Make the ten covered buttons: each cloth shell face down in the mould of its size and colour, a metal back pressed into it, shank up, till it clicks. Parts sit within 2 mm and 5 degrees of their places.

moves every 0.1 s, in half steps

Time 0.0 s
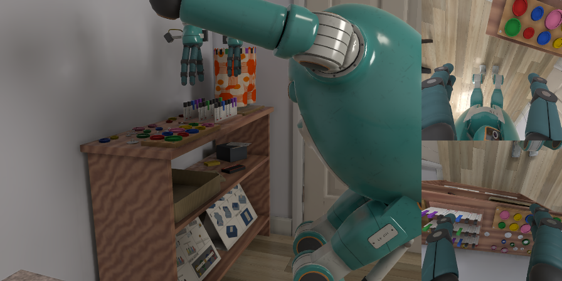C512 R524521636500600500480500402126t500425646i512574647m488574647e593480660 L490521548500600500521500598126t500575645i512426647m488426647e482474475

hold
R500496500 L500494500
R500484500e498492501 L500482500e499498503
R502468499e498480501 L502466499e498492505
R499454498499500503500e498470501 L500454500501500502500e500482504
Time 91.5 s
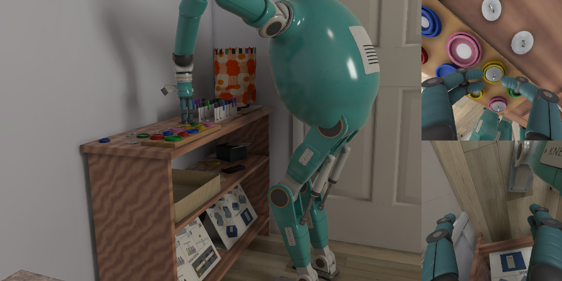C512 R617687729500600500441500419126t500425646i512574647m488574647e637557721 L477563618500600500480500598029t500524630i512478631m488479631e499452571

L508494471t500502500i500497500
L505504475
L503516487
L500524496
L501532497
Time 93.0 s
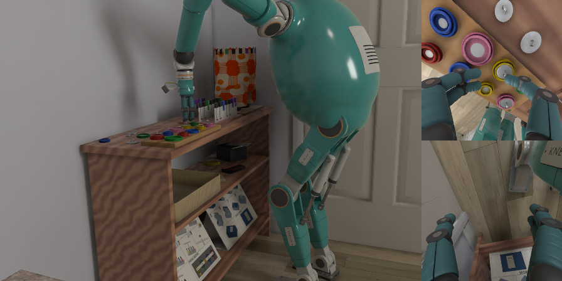C512 R617687730500600500441500419126t500425646i512574647m488574647e636557721 L478561614500600500480500598036t500529635i512476631m488476631e503449569

Lt500495494
hold
L500498500t500495498i500504500m500504500
L498482501
L498464505500496500500i500504500m500504500
L499444521500488500500t500500499i500501499m500501499
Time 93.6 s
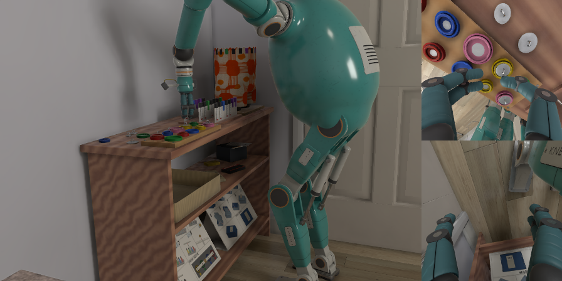C512 R617687730500600500441500419126t500425646i512574647m488574647e636557721 L478557614500600500478500598026t500522630i512479631m488479631e505447568

L497434542500478500500t500498498i500502499m500502499
L495442565499464498500t500501500i500501500m500501500
L497458585499454498500t500499500i500502500m500502500
L494470598500450500500t500501501i500499501m500499501
L493482600500448500500t500499501i500500501m500500501
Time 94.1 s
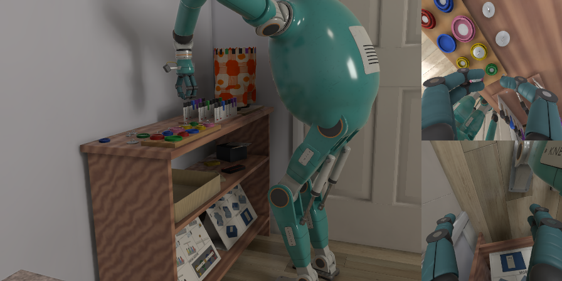C512 R617687729500600500441500419126t500425646i512574647m488574647e636557721 L477544633500600499447501585024t500522629i512481630m488481630e499450572

L492492603500446500500
L492498603500446500500t500499500
L493502600500448500500
L494504602500448500500e439540583
L495506604500450500500
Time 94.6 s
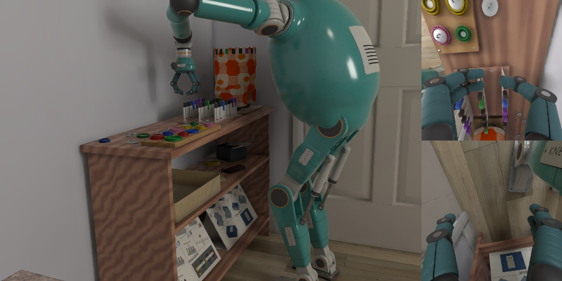C512 R617687729500600500441500419126t500425646i512574647m488574647e636557721 L475543662500600499413501549023t500521629i512481631m488481631e481463591

L496508601500452500500
L498512600500452500500
L499514602501452502500
L499516599501454502500
L500516601500456500500e485524598
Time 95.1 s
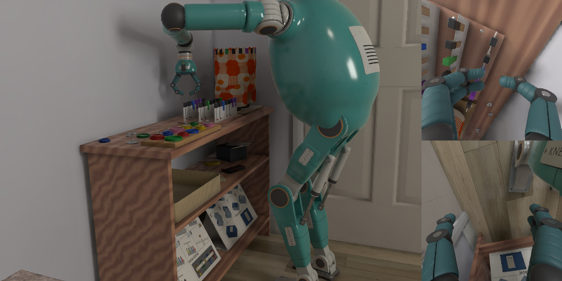C512 R617687729500600500441500419126t500425646i512574647m488574647e637557721 L475546690500600498400501505023t500521629i512481631m488481631e471473618

L500518601500458500500
L504520599500460500500
L506524598501462502500
L507530596501464502500
L510534594500468500500
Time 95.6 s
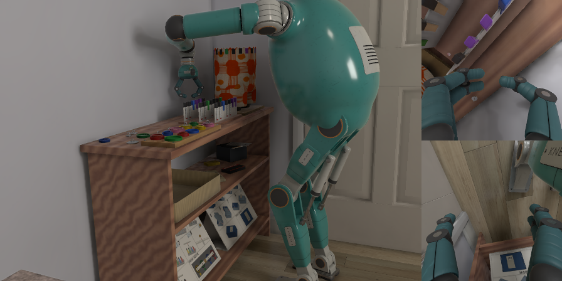C512 R617687730500600500441500419126t500425646i512574647m488574647e637558721 L476552717501600498405500468023t500521629i512481631m488481631e472481645

L514540592500472500500
L514546576501478502500
L511548557501484502500
L508542534501492502500
L506532515
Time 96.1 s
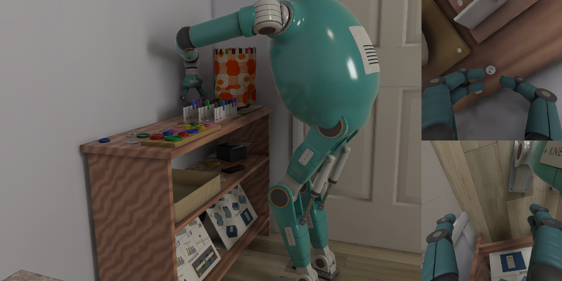C512 R617687729500600500441500419126t500425646i512574647m488574647e637558721 L479564735501600498413500451023t500521629i512481631m488481631e480489664

L502518504
hold
hold
hold
L500518500
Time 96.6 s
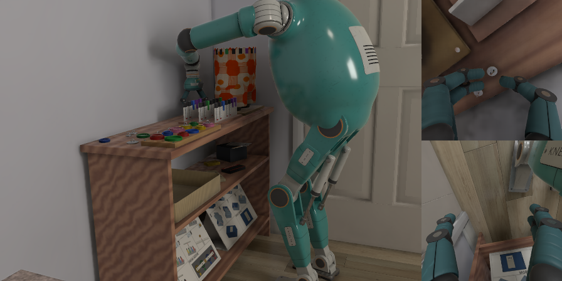C512 R617687729500600500441500419126t500425646i512574647m488574647e637558721 L479567736501600498413500451023t500521629i512481631m488481631e481490665

L497536499500498500500
L499534498
L500522500
L500512500
hold
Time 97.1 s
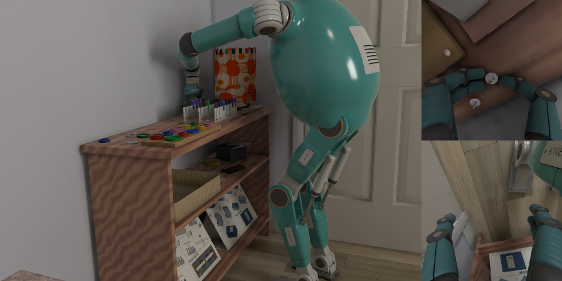C512 R617687729500600500441500419126t500425646i512574647m488574647e637558721 L479574736501600498413500451023t500521629i512481631m488481631e482494665

hold
Lt500496500i500505500m500505500
Lt500495500
L500498500i500506500m500506500
Lt500497500i500506499m500506499
Lt500497500
Lt500501499i500501499m500501499
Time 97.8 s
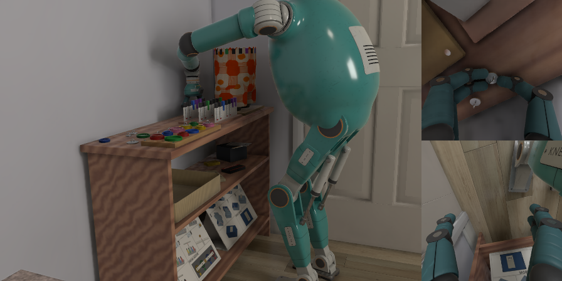C512 R617687729500600500441500419126t500425646i512574647m488574647e637558721 L479573736501600498413500451013t500517630i512487631m488487631e482494665

Lt500499498i500501499m500502499
Lt500497497i500503498m500503498
Lt500495497
hold
Lt500494497i500504498m500505498
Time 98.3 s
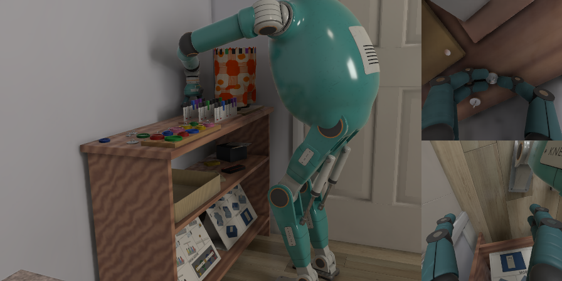C512 R617687729500600500441500419126t500425646i512574647m488574647e637558721 L479573736501600498413500451013t500517629i512487631m488487631e482494665

hold
hold
hold
L500498500
L500492500
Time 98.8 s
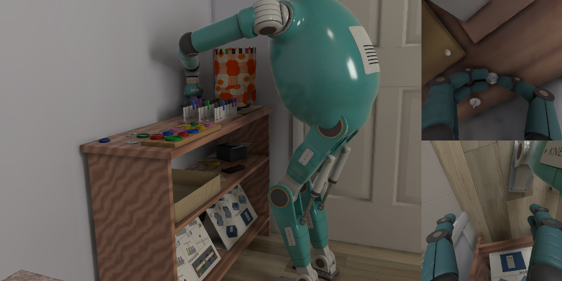C512 R617687729500600500441500419126t500425646i512574647m488574647e637558721 L479573736501600498413500451013t500517629i512487631m488487631e482494665

L499482498
L495466487
L490450471
L484444447
L479444428
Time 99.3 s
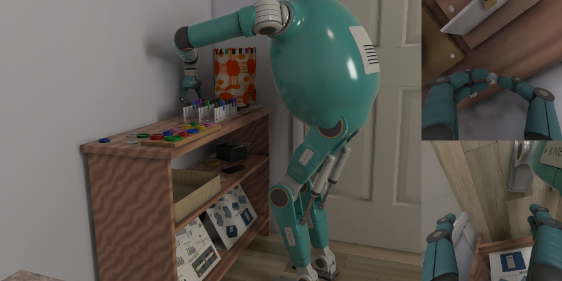C512 R617687730500600500441500419126t500425646i512574647m488574647e637558721 L477563729500600498413499451013t500517629i512487631m488487631e477488658

L477454413
L477464404e474464406
L478472401
L481476402
L483482401
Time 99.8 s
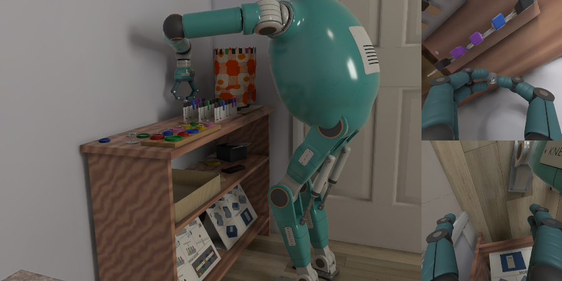C512 R617687729500600500441500419126t500425646i512574647m488574647e637558721 L471553704500600499413499451013t500517629i512487631m488487631e471479632

L484484398
L484486400500500500500
L486490399
L488492398
L488492398
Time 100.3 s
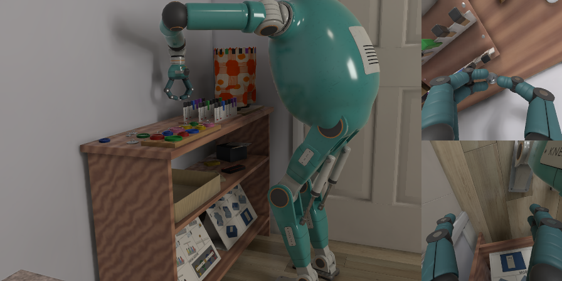C512 R617687729500600500441500419126t500425646i512574647m488574647e637558721 L467549675500600499413499451013t500517629i512487631m488487631e474472604

L488494398
L489496395
L492496396
L494498397
L493500395500500500500
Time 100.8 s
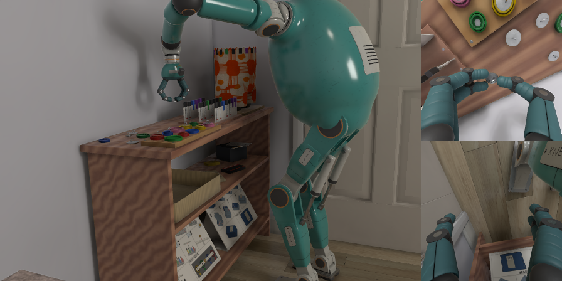C512 R617687729500600500441500419126t500425646i512574647m488574647e637558721 L464548647500600499413500451013t500517629i512487631m488487631e487461582

L493502395
L496504396
L497506398500500500500
L498510395
L498512395
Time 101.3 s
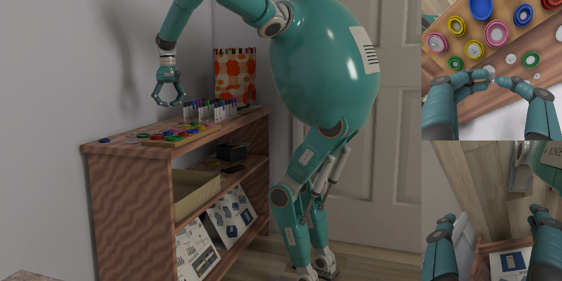C512 R617687729500600500441500419126t500425646i512574647m488574647e637558721 L463549618500600499413500451013t500517629i512487631m488487631e501449571

L501518396500500500500e541476479
L502524402e533484481
L503530415
L503536431
L502536456
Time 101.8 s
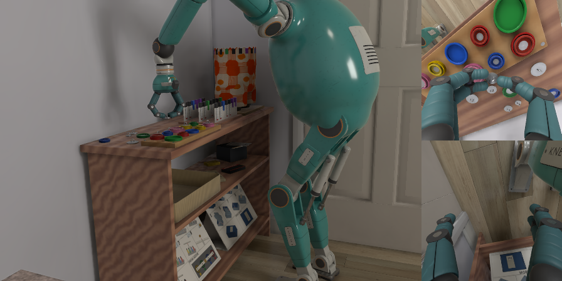C512 R617687729500600500441500419126t500425646i512574647m488574647e637557721 L464557593500600500413500451013t500517629i512487631m488487631e508445567

L502530481
L502518495
hold
L500500500
hold
L498502501
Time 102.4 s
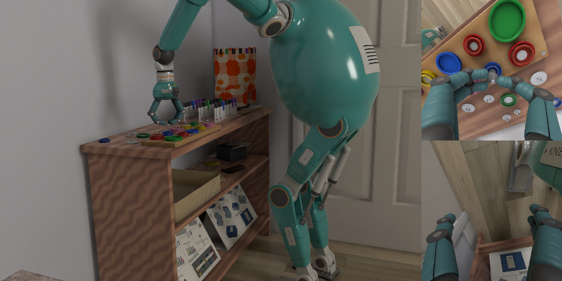C512 R617687729500600500441500419126t500425646i512574647m488574647e637557721 L464561591500600499413500451013t500517629i512487631m488487631e507446567

L498516501
L496528502
L496526500
L500516500
L502506499
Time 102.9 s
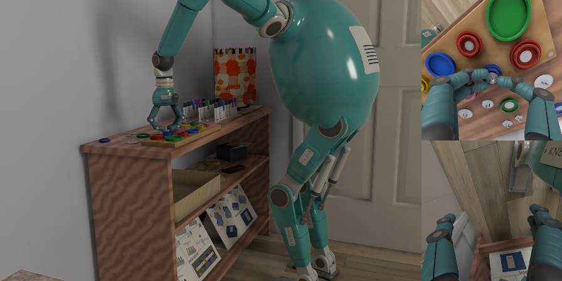C512 R617687729500600500441500419126t500425646i512574647m488574647e637557721 L463566591501600499413500451013t500517629i512487631m488487631e503449569

hold
hold
Lt500497499i500502500m500503499
L500498500t500499500i500501500m500501500
L500492500t500502500i500498500m500498500
L501486502t500503500i500497500m500497500
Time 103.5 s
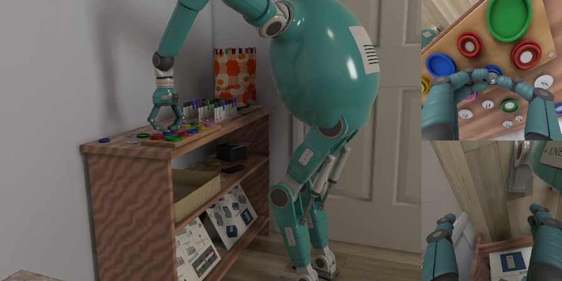C512 R617687729500600500441500419126t500425646i512574647m488574647e637557721 L463566591500600499413500451013t500517630i512487631m488487631e504449569

L508484507t500505500i500495500m500495500
L516486510t500503500i500494500m500494500
L519492511
L517502511
L510516506
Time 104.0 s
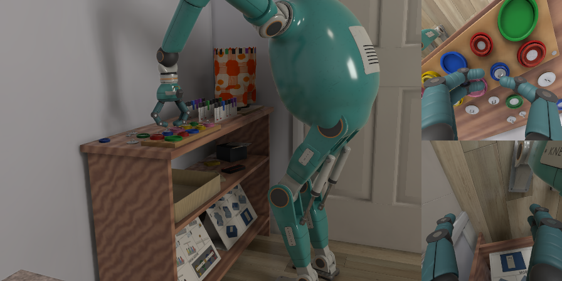C512 R617687729500600500441500419126t500425646i512574647m488574647e637557721 L467563593500600499413500451023t500521629i512481631m488481631e506447568

L504526503
L502534499
L504542500
L507540501t500503507
L510532502t500505509
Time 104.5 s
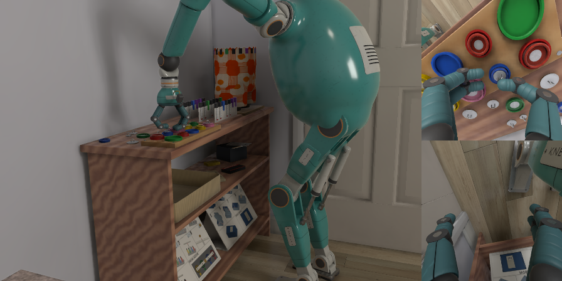C512 R617687729500600500441500419126t500425646i512574647m488574647e636557721 L466566593498600498413497451020t500517621i512480631m488480631e504449569

L513514503t500506512
L513494503t500508513
L510482502t500508512
L504476500t500507510
L501482497
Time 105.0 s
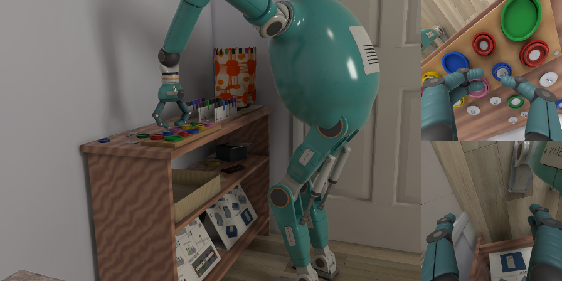C512 R617687729500600500441500419126t500425646i512574647m488574647e637557721 L468562594500600499413499451027t500524634i512480631m488480631e506446568

L500492500502500499500t500499499
Lt500496495
Lt500495494
L500498500t500497496
L501484506
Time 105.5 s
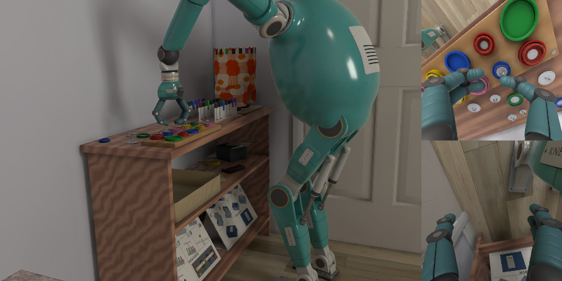C512 R617687730500600500441500419126t500425646i512574647m488574647e637557721 L468561594500600500413500451024t500521630i512480631m488480631e507445568

L500466518e517490494
L501458542500498500500e514494493
L502460569500496500500
L503468589501494502500
L505478601501494502500
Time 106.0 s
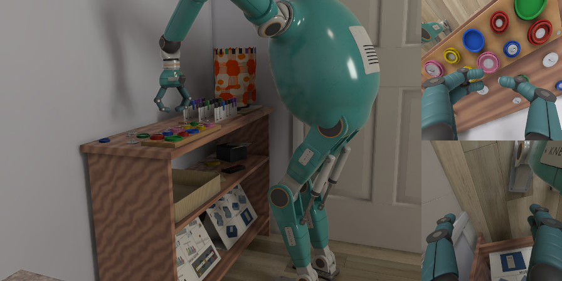C512 R617687730500600500441500419126t500425646i512574647m488574647e637557721 L468551608500600500414500448023t500521630i512480631m488480631e508445567

L508484606502494499500
L508490606502494499500
L506494607503494501500
L505496605501494502500
L508496606500494500500
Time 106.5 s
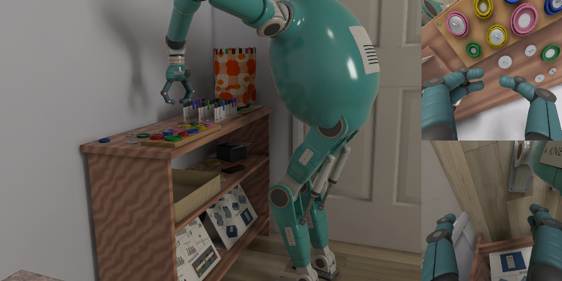C512 R617687729500600500441500419126t500425646i512574647m488574647e637557721 L470548637499600501417499444023t500521630i512480631m488480631e494455575

L508498606502494499500
L508500606503494501500e443544568
L507502605501494502500
L508502606501494502500
L508502606503494501500
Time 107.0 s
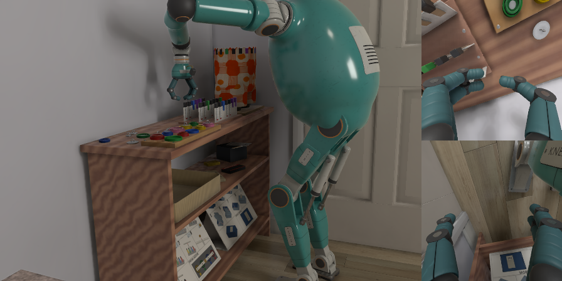C512 R617687729500600500441500419126t500425646i512574647m488574647e637557721 L472548666498600501421499439023t500521630i512480631m488480631e478467595

L508502606503494501500
L508506604500494500500
L508506606501494502500e475528600
L508508606503494501500e484522600
L508508604503494501500
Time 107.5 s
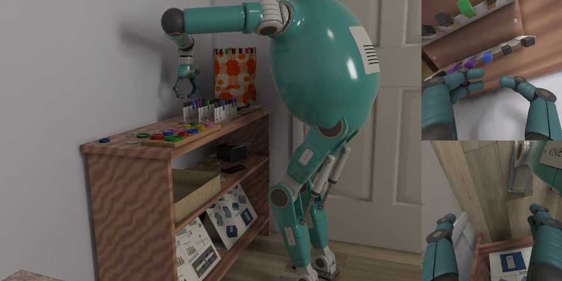C512 R617687729501600500441500419126t500425646i512574647m488574647e637557721 L474550696497600502425499434023t500521630i512480631m488480631e471477621

L507508605501494502500
L508514604501494502500
L508514604503494501500
L508516604503494501500
L507518605501496502500
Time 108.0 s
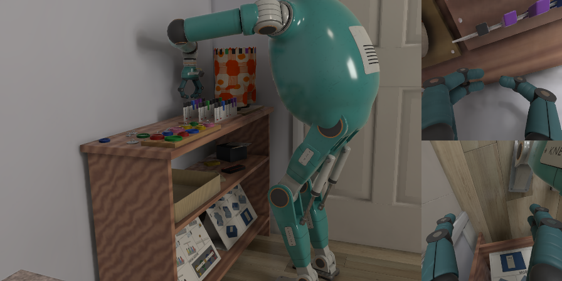C512 R617687729500600500441500419126t500425646i512574647m488574647e636557721 L477553725497600503429500430023t500521630i512480631m488480631e474483649

L507524602501496502500
L508530599503494501500
L506536585503494501500
L504540568
L501540542502498504500
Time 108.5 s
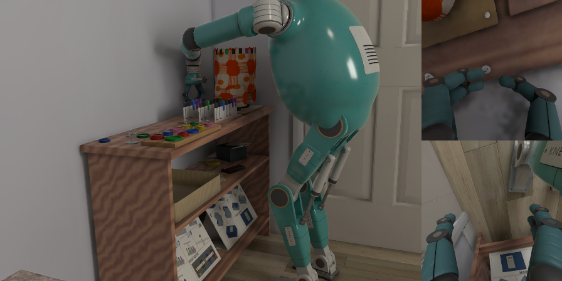C512 R617687729500600500441500419126t500425646i512574647m488574647e636557721 L479562749496600503432500427023t500521630i512480631m488480631e487490675

L499532521
L498518505
hold
hold
hold
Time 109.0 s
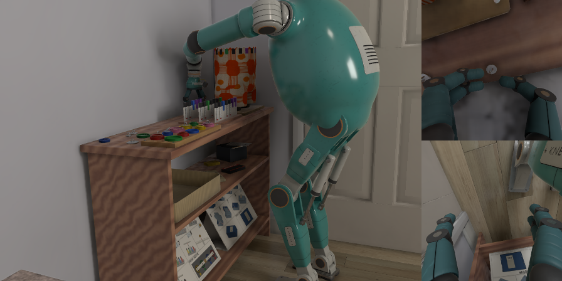C512 R617687729500600500441500419126t500425646i512574647m488574647e636557721 L478566752495600504432499427023t500521630i512480631m488480631e489492677

L502520499
L504536498499500498500
L504534498
L500522500
L500512500
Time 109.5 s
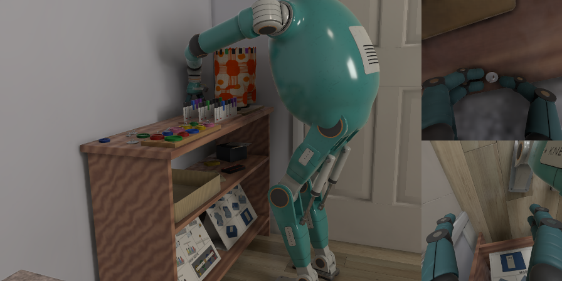C512 R617687729500600500441500419126t500425646i512574647m488574647e636557721 L479573752496600503432499427023t500521630i512480631m488480631e491496678

hold
hold
hold
Lt500496500i500505500m500506500
L498500501
Lt500496500i500505500
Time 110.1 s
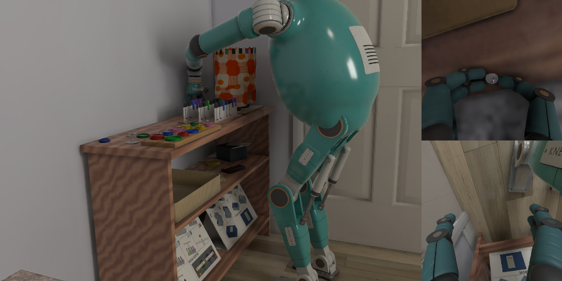C512 R617687729500600500441500419126t500425646i512574647m488574647e636557721 L479573752496600503432499427018t500518630i512483631m488484631e491496678

Lt500497500i500505500m500506500
Lt500497500i500505500
Lt500497500
Lt500500498i500501498m500502498
Lt500498497i500502497m500503497
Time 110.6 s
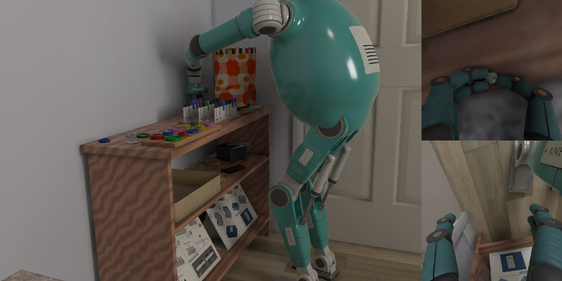C512 R617687729500600500441500419126t500425646i512574647m488574647e636557721 L479573752496600503432500427012t500516631i512487632m488488632e491496679

Lt500496496i500504497m500504497
Lt500495497
Lt500494497m500504498
hold
hold
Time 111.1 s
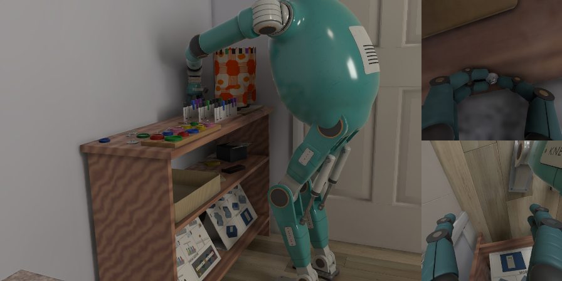C512 R617687729500600500441500419126t500425646i512574647m488574647e636557721 L479573752496600503432499427013t500517629i512487630m488488631e491496679

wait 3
L500496500
L502488499
L501472493
L501454484
L498444465500502500500
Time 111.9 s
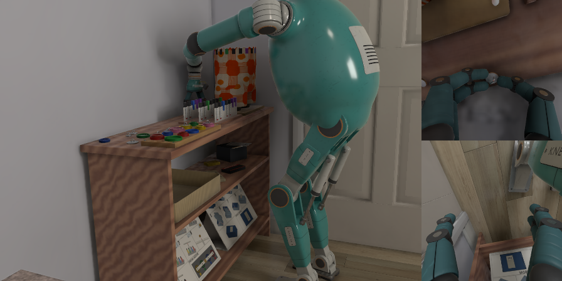C512 R617687729500600500441500419126t500425646i512574647m488574647e636557721 L479567750495600503432499427013t500517629i512487630m488488631e488493676

L498440440499504498500
L500446421499506498500
L502454411499508498500
L503466406499508498500e460470410
L502474404496508497500
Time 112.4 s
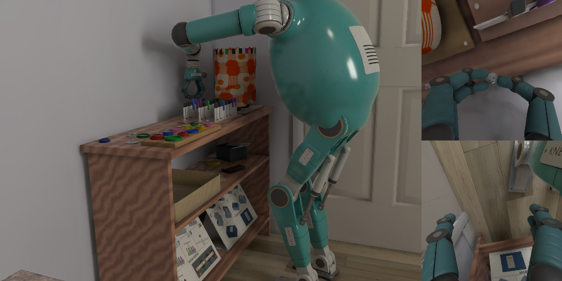C512 R617687729500600500441500419126t500425646i512574647m488574647e636557721 L479554729496600504428500431013t500517629i512487630m488488631e475484653

L503480402496508497500
L505484401498506496500
L503486402499506498500
L503488402497508499500
L505490401497508499500
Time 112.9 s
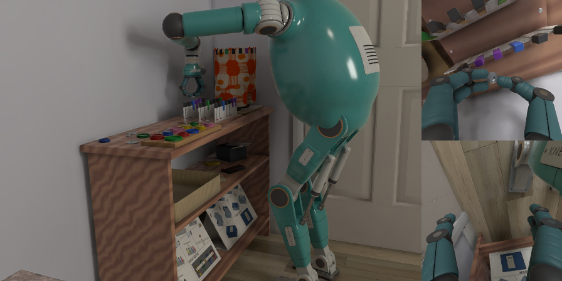C512 R617687729500600500441500419126t500425646i512574647m488574647e636557721 L480549701497600502423499436013t500517629i512487630m488488631e471478627

L505494401496508497500
L505496401498508496500
L505498401499508498500e522466408
L505502401497508499500e528464409
L505504401497508499500e535466410
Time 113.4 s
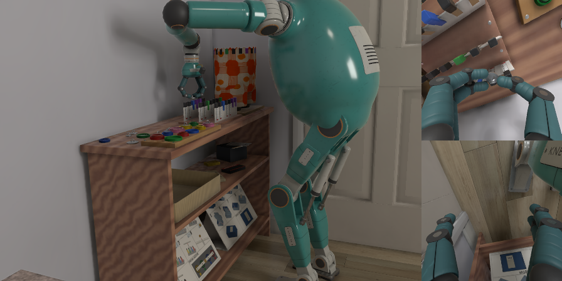C512 R617687729500600500441500419126t500425646i512574647m488574647e637557721 L481548674498600501419499442013t500517629i512487630m488488631e475470601

L505506401499508498500e542464415
L505508401499508498500e549458421
L506514402497508499500
L504520403497506499500
L505530410498506496500
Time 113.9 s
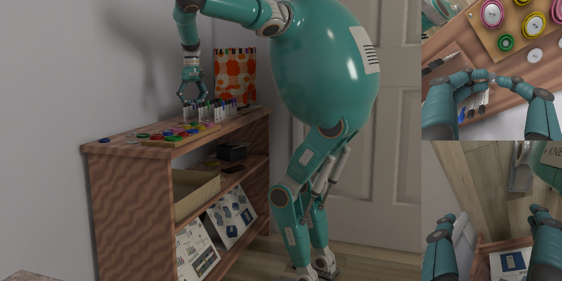C512 R617687730500600500441500419126t500425646i512574647m488574647e638558720 L483551646500600500415500448013t500517629i512487630m488488631e489460580

L504538426499506498500
L503540449
L501536475500502500500
L500524491
hold
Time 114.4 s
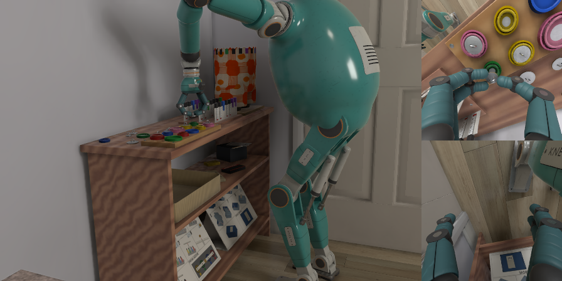C512 R617687729500600500441500419126t500425646i512574647m488574647e638558720 L484561634501600500413501451013t500517629i512487630m488488631e493458575

hold
L500500500
hold
L498508501
L496524502
L497530504
